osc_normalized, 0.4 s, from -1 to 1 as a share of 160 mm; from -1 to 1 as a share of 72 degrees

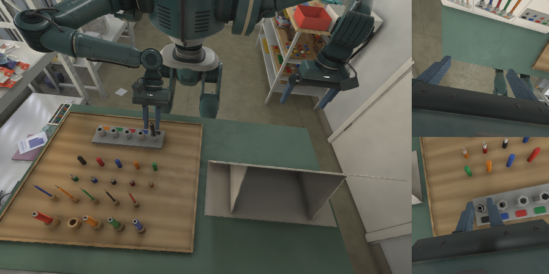R 435 -67 904, 56 1 -83, 2 -100 1, 26. L 393 396 1043, 0 0 -100, 0 -100 0, 110. Base. Camera 842 98 1420, -60 3 -80, -7 99 9

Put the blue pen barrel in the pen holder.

[0.085, 0.010, 0.219, 0.002, -0.004, 0.000, 0.48, 0.000, 0.000, 0.000, 0.000, 0.000, 0.000, -1.00, 0.000, 0.000, 0.000]
